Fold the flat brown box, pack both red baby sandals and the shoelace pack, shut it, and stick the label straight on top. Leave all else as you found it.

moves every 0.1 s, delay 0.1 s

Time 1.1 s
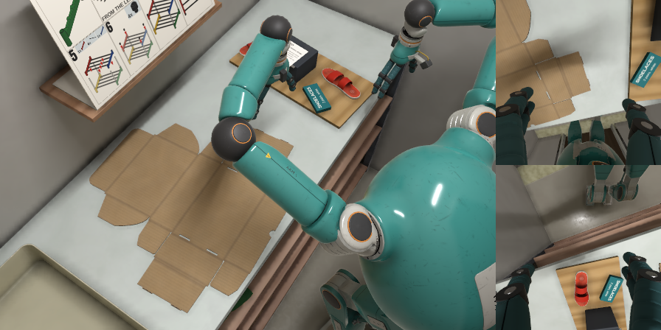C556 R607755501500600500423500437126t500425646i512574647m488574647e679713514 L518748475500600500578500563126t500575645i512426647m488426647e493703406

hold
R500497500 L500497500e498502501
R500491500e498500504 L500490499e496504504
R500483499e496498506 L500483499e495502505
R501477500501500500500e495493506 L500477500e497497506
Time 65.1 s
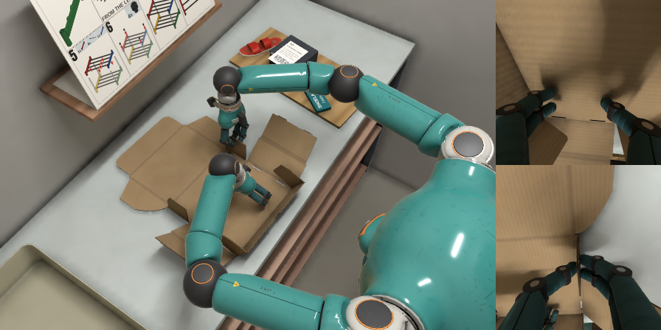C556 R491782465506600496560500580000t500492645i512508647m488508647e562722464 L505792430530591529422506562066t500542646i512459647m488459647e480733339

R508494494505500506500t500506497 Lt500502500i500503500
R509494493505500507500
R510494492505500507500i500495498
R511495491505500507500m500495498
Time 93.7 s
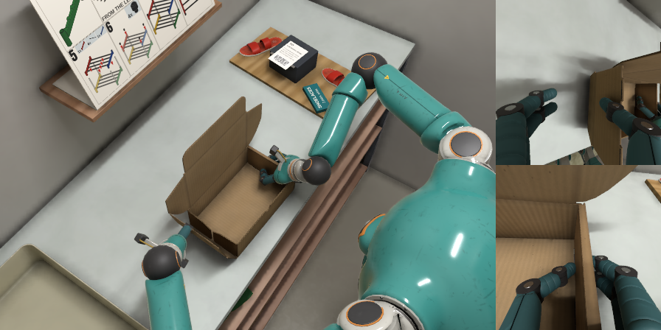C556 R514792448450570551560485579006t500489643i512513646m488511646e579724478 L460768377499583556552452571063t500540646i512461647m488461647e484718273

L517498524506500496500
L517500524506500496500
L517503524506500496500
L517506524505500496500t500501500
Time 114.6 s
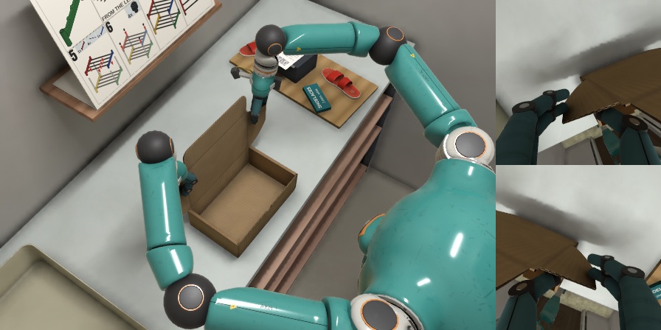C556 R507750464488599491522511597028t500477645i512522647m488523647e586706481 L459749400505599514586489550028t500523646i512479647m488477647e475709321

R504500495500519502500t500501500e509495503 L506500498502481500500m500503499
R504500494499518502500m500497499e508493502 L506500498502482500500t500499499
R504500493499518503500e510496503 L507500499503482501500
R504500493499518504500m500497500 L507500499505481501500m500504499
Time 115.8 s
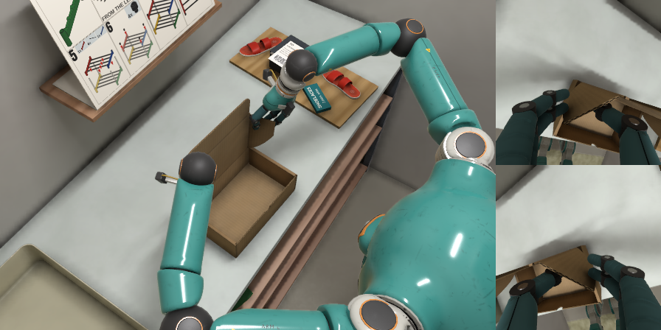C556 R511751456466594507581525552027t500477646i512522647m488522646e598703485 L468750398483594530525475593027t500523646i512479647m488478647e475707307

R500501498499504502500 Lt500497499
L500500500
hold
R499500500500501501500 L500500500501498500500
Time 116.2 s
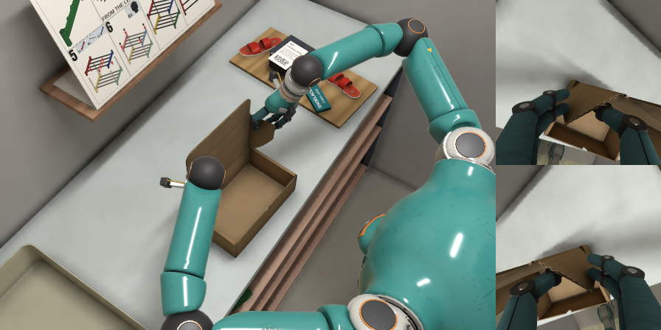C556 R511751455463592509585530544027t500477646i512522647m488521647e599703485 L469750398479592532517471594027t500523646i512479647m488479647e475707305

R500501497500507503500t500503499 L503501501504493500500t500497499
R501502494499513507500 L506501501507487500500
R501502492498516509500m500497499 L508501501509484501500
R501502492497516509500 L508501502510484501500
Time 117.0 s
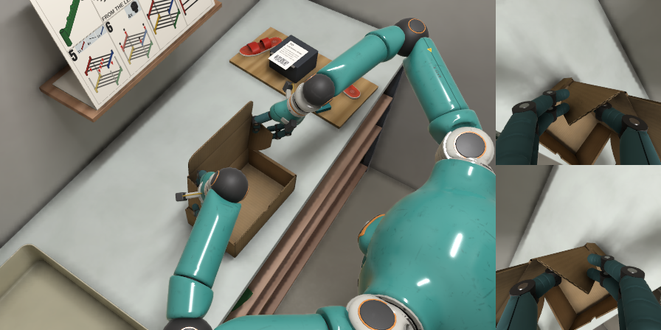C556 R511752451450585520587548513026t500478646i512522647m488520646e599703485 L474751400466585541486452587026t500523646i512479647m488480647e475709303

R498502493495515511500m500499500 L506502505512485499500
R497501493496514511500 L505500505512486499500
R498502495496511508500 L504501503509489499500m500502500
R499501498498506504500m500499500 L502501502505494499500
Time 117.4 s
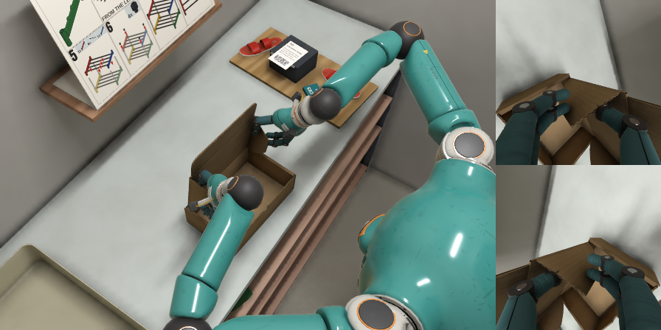C556 R510752447443578526579561492026t500478645i512522647m488520646e597705485 L476751402458578547468439573026t500523646i512479647m488480647e475711304

R500500502501497499500t500503500 L498500499499503500500m500502499
R501499505504490494500m500499500 L496499497493510502500t500496499
R502498507505487491500 L495498496490513502500
R502498507505485490500m500499500 L494498496489515502500e502490496
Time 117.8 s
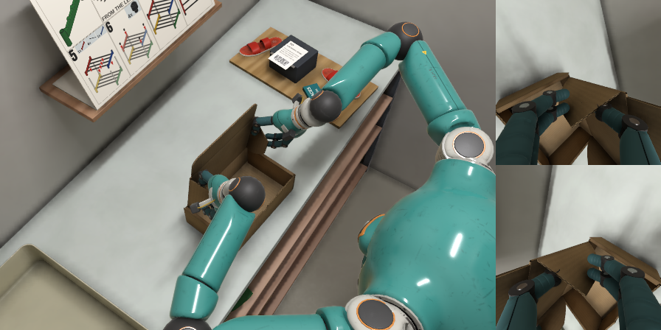C556 R510752448443578526580560495026t500478645i512522647m488521646e597705485 L476751401458578546471440575026t500522646i512479647m488479647e475711304

R502499507505485491500 L494499496489515502500
R501499506505485492500m500499500 L495499497490515502500t500498499
R501500505504485491500t500501499 L495500497490515501500m500502500
R500498506504484492500 L494498498491516501500m500501500
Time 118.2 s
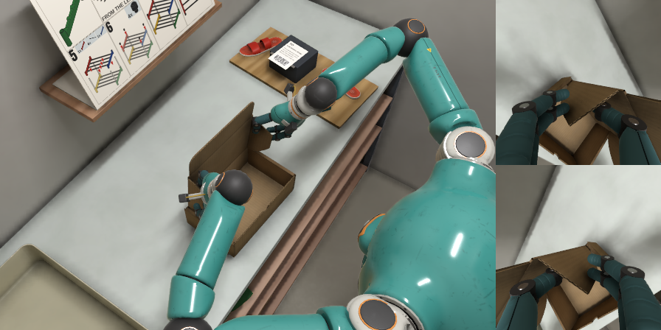C556 R511752450450584520586547518025t500479645i512522647m488521646e599703485 L474751400466584542491453588025t500521645i512479647m488479646e476708303

R500498506505484492500 L495499498491516501500
R500499506505484493500t500500501 L495499498491516502500t500500499
R499499505504484493500t500499501 L495499499491516502500t500501500
R499498506504484492500m500499500 L495498499492516501500t500502501
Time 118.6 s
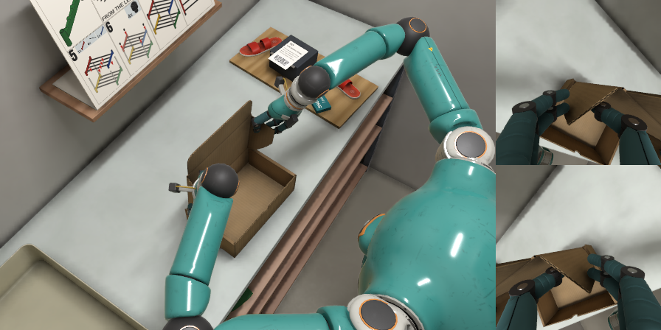C556 R511751453456589514584535542025t500479645i512522647m488521647e599702485 L471750399473589537514465593024t500520644i512479647m488479647e476707303

R501495505504485493500t500499500m500501500 L496496498492515501500
R502492503503486494500 L497492497493514501500
R505485502503488496500e502491499 L499485495495512501500m500499500
R506479501503490497500e504488498 L501479493496510501500e501495499
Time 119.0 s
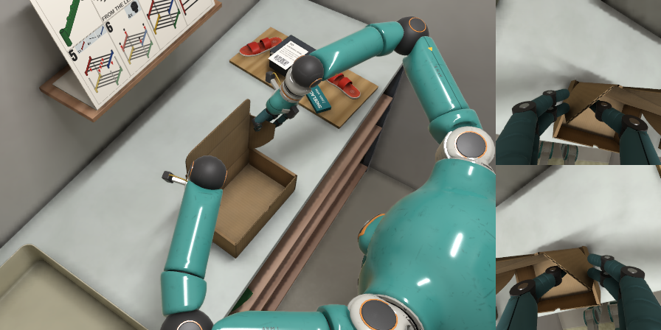C556 R512750455463593510576523561026t500478645i512522647m488521647e599701485 L470749398479593532535477591026t500522645i512479647m488480647e476706305

R508477501502491497500e504488498 L502477493497509501500e502488498
R507480500501492497500 L502480494497508501500e503486498
R505484500501494498500 L501484495498506501500
R503490500501496499500 L501490497498504500500
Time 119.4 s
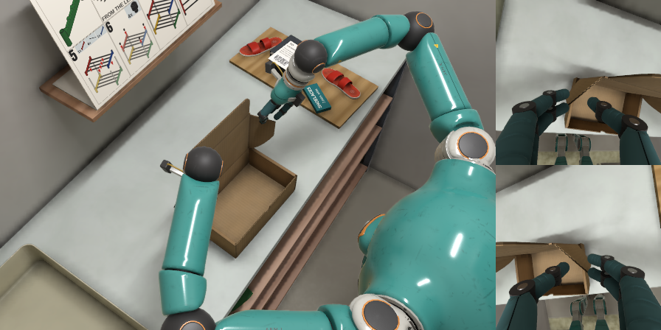C556 R515740455466594508567518572026t500478645i512522647m488522647e601696484 L470739395482594530548482586026t500522645i512479647m488479647e477701304

hold
hold
L500500500
hold
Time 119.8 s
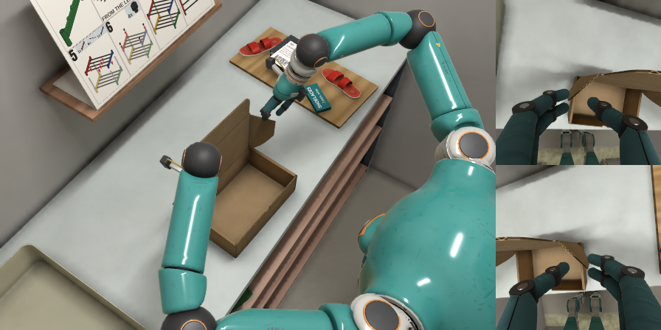C556 R516738455467594507565517574026t500478645i512522647m488522647e601695484 L471737394483594529551483584026t500522645i512479647m488479647e477700305

hold
hold
hold
R499499500 L499499500
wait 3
R506502504500501499500t500491500i500508500m500508500
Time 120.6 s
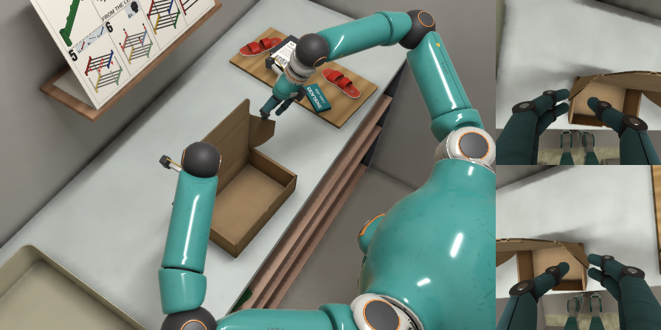C556 R515738455467594507565517574026t500478645i512522647m488522647e601695484 L470737394483594529551483584026t500522645i512479647m488479647e477700305

R513505510500503499500t500483500i500516500m500516500
R523508519500506498500t500478500i500521500m500521500
R531512526500508497500t500484500 L501500501
R533516531500508496500
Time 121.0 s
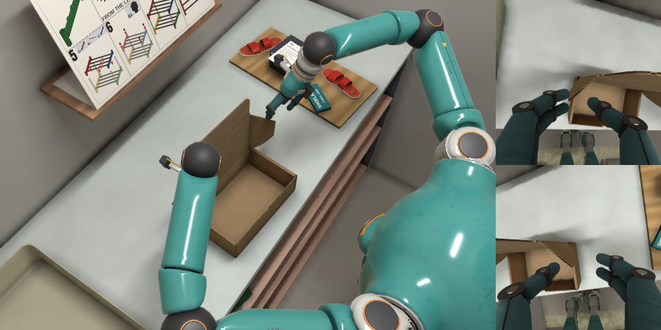C556 R523740461470595509570515570060t500461646i512537647m488537647e606696485 L470737394483594529551483584026t500522645i512479647m488479647e477700305

R531520535500508496500
R526524538500509496500m500502500
R522527539500509496500
R520528540500509496500
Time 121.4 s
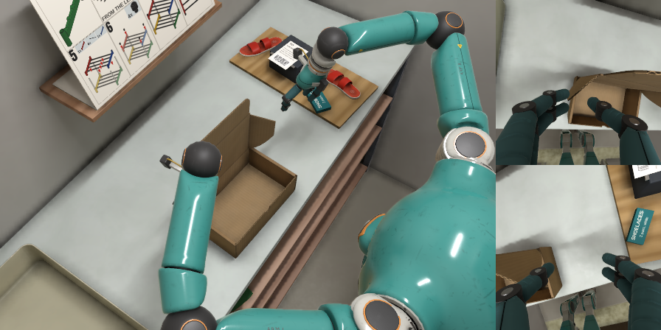C556 R536750477476596513579511561071t500455646i512543647m488543647e620699487 L471737394483594529551483584026t500522645i512479647m488479647e477700305

R520528541500509496500e517504500
R520528541500508496500
R520528540500508496500
R520529540500509496500
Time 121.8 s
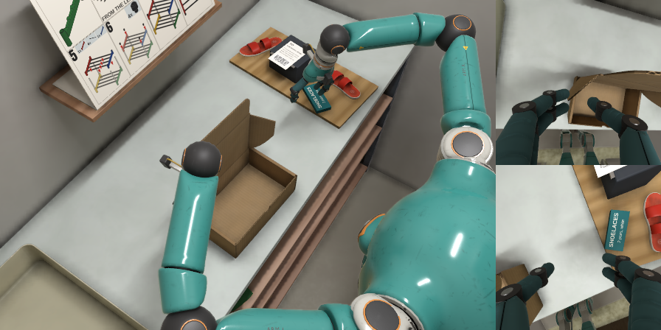C556 R545762494484598515586507550071t500455646i512543647m488544647e628702488 L471737394483594529551483584026t500522645i512479647m488479647e477700305

R519528540500508497500
R519527539500508497500
R518524536500508497500
R513518526501506497500
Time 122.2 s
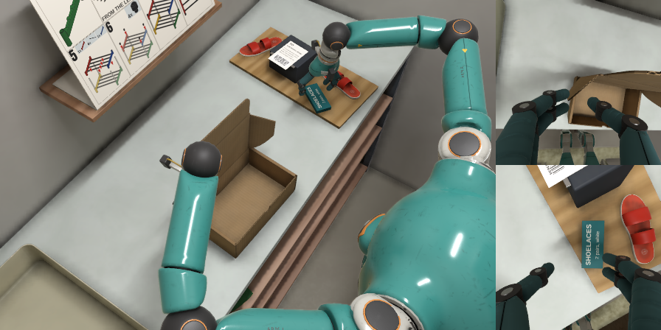C556 R553774511491598515592502539071t500455646i512543647m488544647e631705488 L471737394483594529551483584026t500522645i512479647m488479647e477700305

R508512516501503498500
R504505507
hold
R500500500
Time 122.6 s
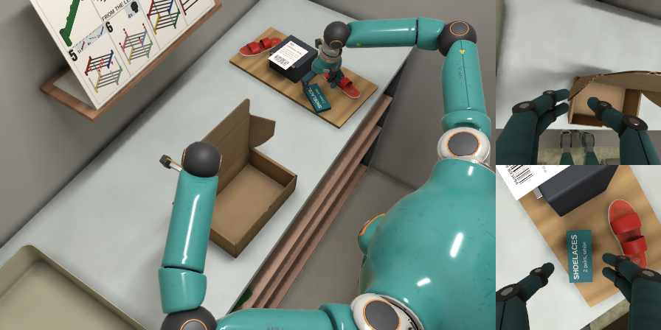C556 R557778517494598516594500535071t500455646i512543647m488544647e631707489 L471737394483594529551483584026t500522645i512479647m488479647e477700305

hold
R500501500
R500505500
R501511500
R502518500500499500500
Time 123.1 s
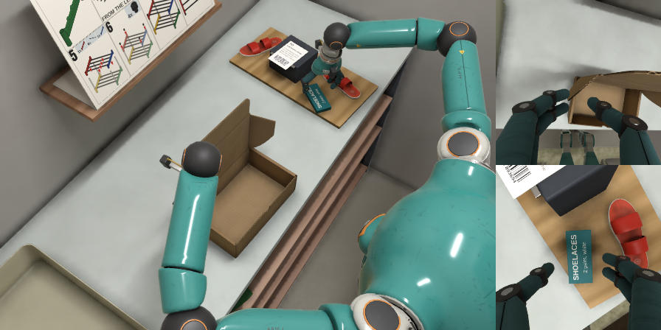C556 R557780517494598516594500535071t500455646i512543647m488544647e631708489 L471737394483594529551483584026t500522645i512479647m488479647e477700305

R502523500
R501521500500499500500e498504502
R500516500e497502501
R500512500e498502501
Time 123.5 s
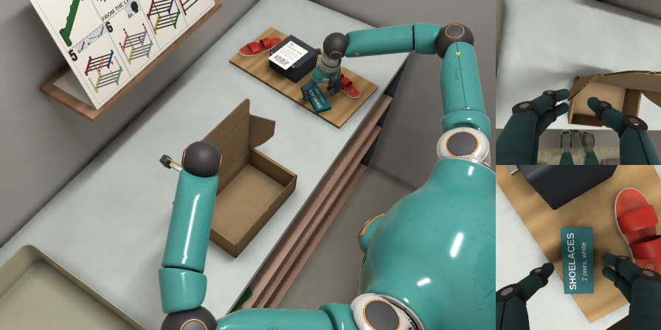C556 R557789517494598516593500536071t500455646i512543647m488544647e630710489 L471737394483594529551483584026t500522645i512479647m488479647e477700305

R500511500
R500507500
R500506500
hold
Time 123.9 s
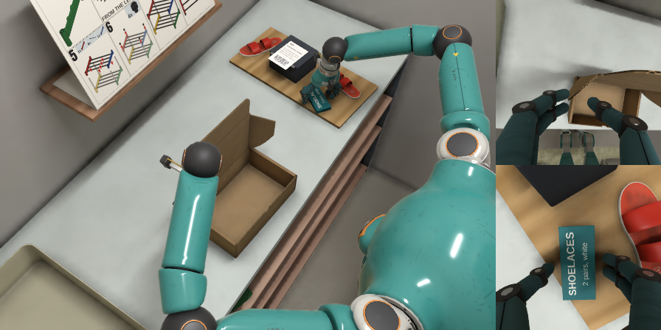C556 R557791517494598517593499536072t500455646i512543647m488544646e629711489 L471736394483594529551483584026t500522645i512479647m488479647e477700305

R501506500
Rm500499501
hold
Rt500504500i500496500m500495501
R500503500t500505500i500495500m500494501
R500501500
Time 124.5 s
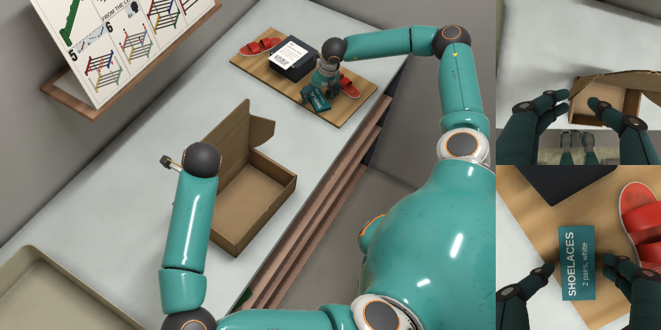C556 R558792517495598517593498536069t500457646i512542647m488544646e629711489 L471737394483594529551483584026t500522645i512479647m488479647e477700305

Rt500505500i500495500
Rt500505500i500495500
Rt500505500i500495500
R498502499t500505500i500495499m500499500
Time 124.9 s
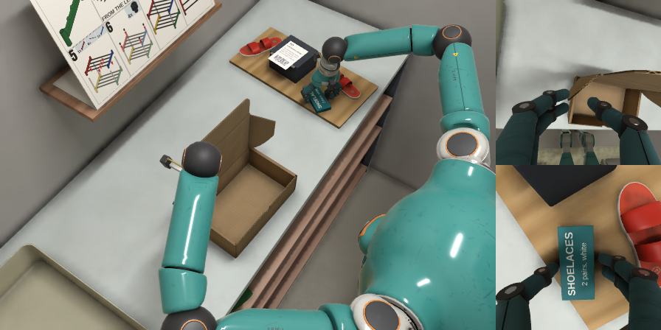C556 R558791517495598517593499536060t500463646i512536647m488543646e629711489 L471737394483594529551483584026t500522645i512479647m488479647e477700305

Rt500505500i500494499
Rt500505500i500494500m500499500
Rt500505500m500499500
Rt500502499i500499500m500497500
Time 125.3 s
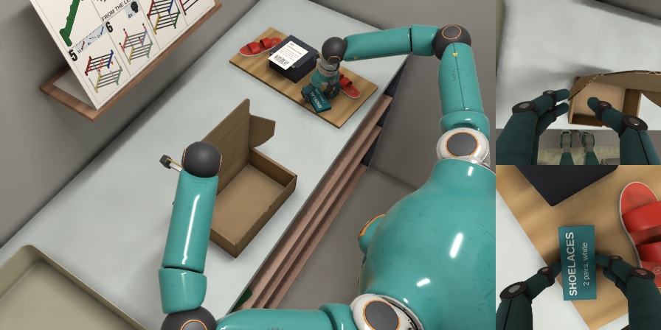C556 R557791517495598517593499536054t500467646i512532647m488545646e629711489 L471737394483594529551483584026t500522645i512479647m488479647e477700305

Rt500505499i500496499m500493500
Rt500508498i500493498m500490500
hold
Rt500508498i500492498m500490500
Ri500490498
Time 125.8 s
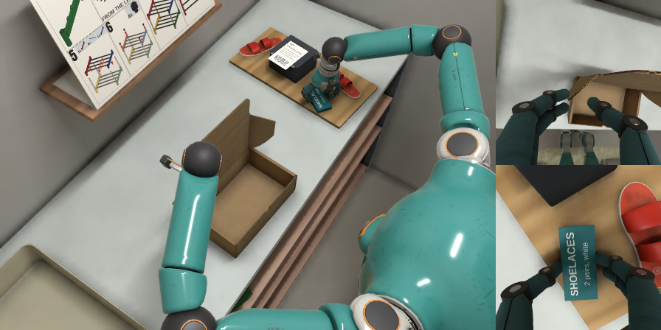C556 R558792517495598517593499536052t500469645i512532647m488544646e629711489 L471737394483594529551483584026t500522645i512479647m488479647e477700305

hold
R499501500
R499497500
R499491499
R499479500t500508499i500489498m500496500
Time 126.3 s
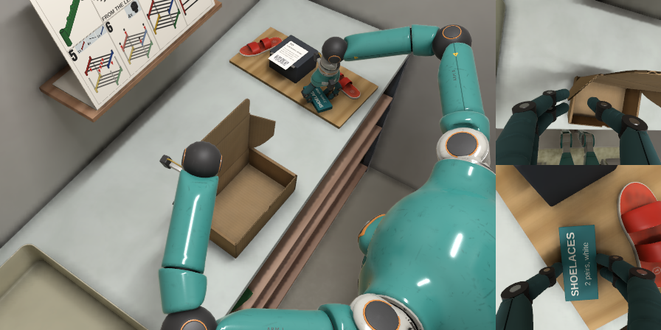C556 R557791517495598516593499537048t500470645i512533647m488537646e629711489 L471737394483594529551483584026t500522645i512479647m488479647e477700305

R500468500
R500458499
R499453497t500509498i500488498m500498500
R496461487499501500500
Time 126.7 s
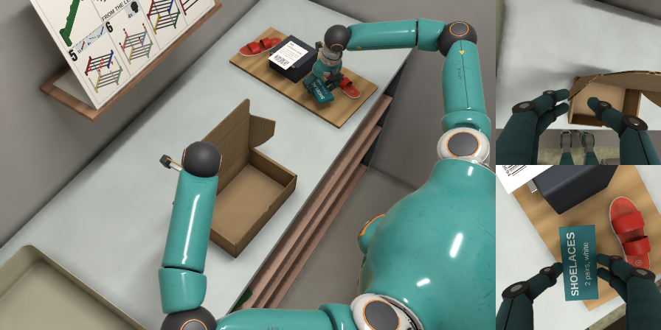C556 R557778517494598517593500536047t500470645i512533647m488535646e632707488 L471737394483594529551483584026t500522645i512479647m488479647e477700305

R492475474499502500500
R488489462500504500500
R485498453500505500500e488497501
R484502450500505500500e483497501
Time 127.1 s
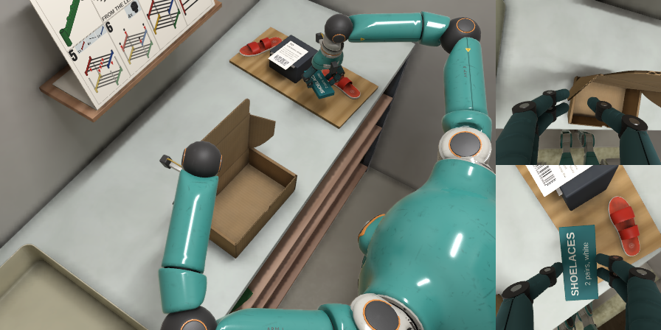C556 R554766507494598516594500533046t500470645i512533647m488534646e631704488 L471737394483594529551483584026t500522645i512479647m488479647e477700305

R484503449499505500500e480497501
R484505449499505499500e475502502
R484502450500505500500e472502501
R484503449499505500500e468503500
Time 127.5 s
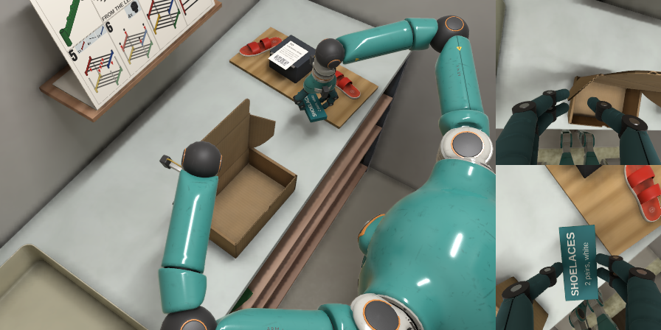C556 R547767485495598517597500526046t500470645i512533647m488534646e623703488 L471737394483594529551483584026t500522645i512479647m488479647e477700305

R484502449499505500500e464502498
R484503449499505499500e461502496
R484503449500505500500e458502493
R483502450500505500500e456502490
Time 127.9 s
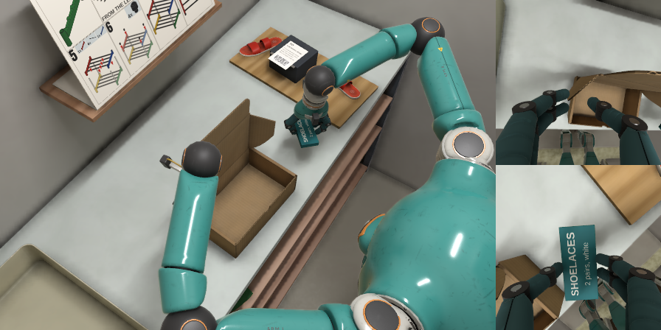C556 R540768463497598517598500519046t500470645i512533647m488534646e608704487 L471737394483594529551483584026t500522645i512479647m488479647e477700305

R481503452499505500500e454502486
R476503457499505500500
R469502463499504500500
R461502472499504500500
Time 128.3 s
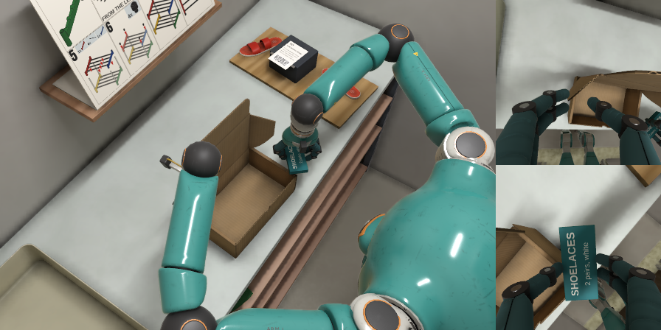C556 R531770442498598517599500511046t500470645i512533647m488534646e588705482 L471737394483594529551483584026t500522645i512479647m488479647e477700305

R455502478500505500500
R453502482500505500500
R456502485500503501500
R467502490500502501500
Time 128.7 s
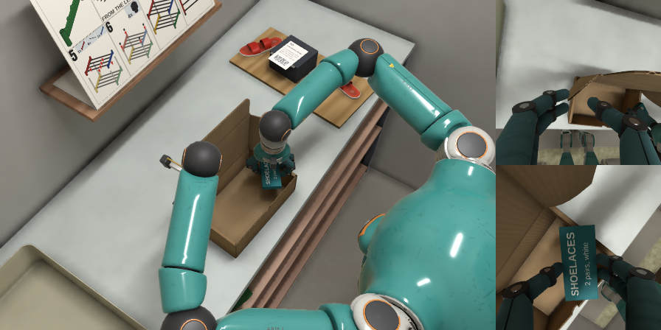C556 R513770432500599517600499504046t500470645i512533647m488534646e569708470 L471737394483594529551483584026t500522645i512479647m488479647e477700305

R480501494 L500500500
R491500497500501501500
hold
hold
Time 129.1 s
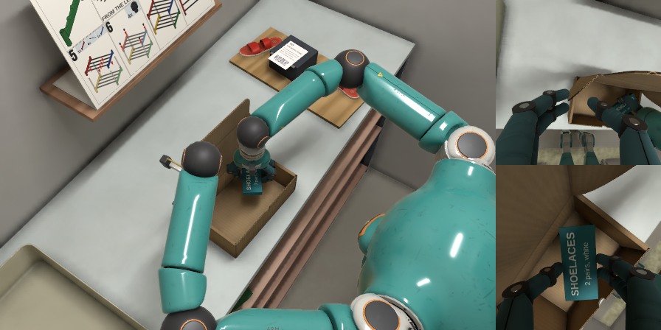C556 R503771428500599517600500502046t500470645i512533647m488534646e562709464 L471737394483594529551483584026t500522645i512479647m488479647e477700305

hold
R500505500
R500512500
R500522500
